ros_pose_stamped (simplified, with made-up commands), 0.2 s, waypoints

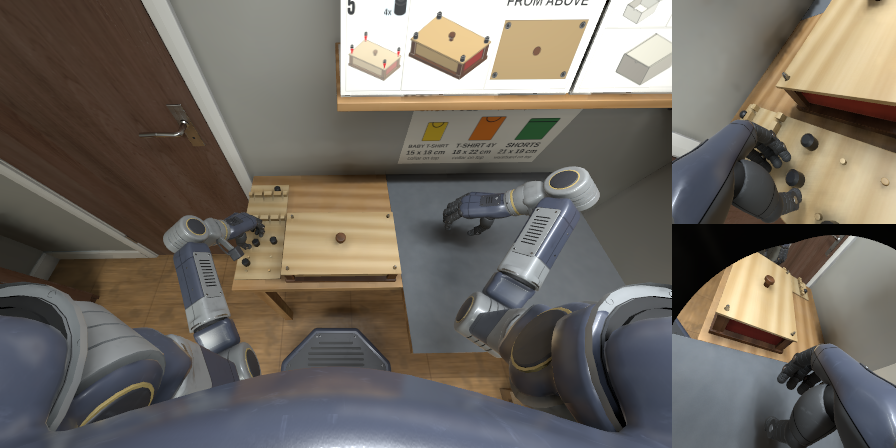R 416 -337 148, 0 0 -100, 38 92 0, 42, tips 15 18 124, 21 75 126, 4 76 126, -13 76 122, -27 78 110. L 433 255 45, 0 0 -100, -86 51 0, 34, tips 15 -23 124, 21 -72 125, 4 -72 125, -13 -72 122, -28 -74 109. Base. Head 0 60. Camera 99 -1 724, 50 0 -87, 0 -100 0
right_pose: {position: {x: 0.4162, y: -0.3366, z: 0.1479}, orientation: {x: -0.196, y: -0.981, z: -0.001, w: 0.000}}
right_gripper: {position: 0.0425}
right_thumb: {thumb_x: 0.0152, thumb_y: 0.0179, thumb_z: 0.1242}
right_index: {index_x: 0.0214, index_y: 0.0753, index_z: 0.1256}
right_middle: {middle_x: 0.0043, middle_y: 0.0755, middle_z: 0.1255}
right_ring: {ring_x: -0.0128, ring_y: 0.0757, ring_z: 0.1216}
right_little: {little_x: -0.0275, little_y: 0.0776, little_z: 0.1096}
left_pose: {position: {x: 0.4326, y: 0.2554, z: 0.0447}, orientation: {x: -0.494, y: 0.869, z: 0.000, w: 0.001}}
left_gripper: {position: 0.0340}
left_thumb: {thumb_x: 0.0149, thumb_y: -0.0226, thumb_z: 0.1243}
left_index: {index_x: 0.0209, index_y: -0.0717, index_z: 0.1253}
left_middle: {middle_x: 0.0040, middle_y: -0.0716, middle_z: 0.1254}
left_ring: {ring_x: -0.0126, ring_y: -0.0720, ring_z: 0.1218}
left_little: {little_x: -0.0279, little_y: -0.0741, little_z: 0.1093}
base: {forward: 0.0000, left: 0.0000, turn_left: 0.000}
head: {pan: 0.001, tilt: 1.048}

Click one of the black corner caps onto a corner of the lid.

right_pose: {position: {x: 0.4162, y: -0.3367, z: 0.1478}, orientation: {x: -0.196, y: -0.981, z: -0.001, w: 0.000}}
right_gripper: {position: 0.0424}
right_thumb: {thumb_x: 0.0153, thumb_y: 0.0180, thumb_z: 0.1242}
right_middle: {middle_x: 0.0044, middle_y: 0.0755, middle_z: 0.1256}
right_ring: {ring_x: -0.0128, ring_y: 0.0754, ring_z: 0.1215}
right_little: {little_x: -0.0274, little_y: 0.0777, little_z: 0.1096}
left_pose: {position: {x: 0.4326, y: 0.2551, z: 0.0382}, orientation: {x: -0.494, y: 0.869, z: -0.001, w: 0.001}}
left_gripper: {position: 0.0288}
left_thumb: {thumb_x: 0.0154, thumb_y: -0.0248, thumb_z: 0.1243}
left_index: {index_x: 0.0209, index_y: -0.0699, index_z: 0.1253}
left_middle: {middle_x: 0.0040, middle_y: -0.0705, middle_z: 0.1254}
left_ring: {ring_x: -0.0127, ring_y: -0.0719, ring_z: 0.1219}
left_little: {little_x: -0.0279, little_y: -0.0733, little_z: 0.1093}
base: {forward: 0.0000, left: -0.0002, turn_left: 0.000}
